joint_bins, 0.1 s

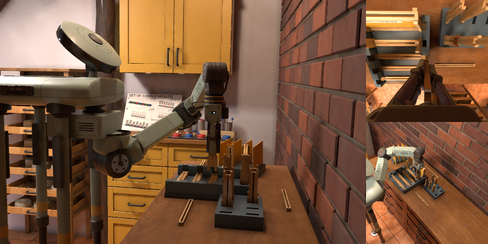R joints -49 113 55 105 56 113 110, 597 -70 175, 1 -1 -100, 0 -100 1, 8. Torso joints 610. Base. Camera 707 -1307 411, -17 98 -12, 99 17 2

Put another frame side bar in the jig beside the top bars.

122 123 131 137 131 124 129 0 129 128 128 128
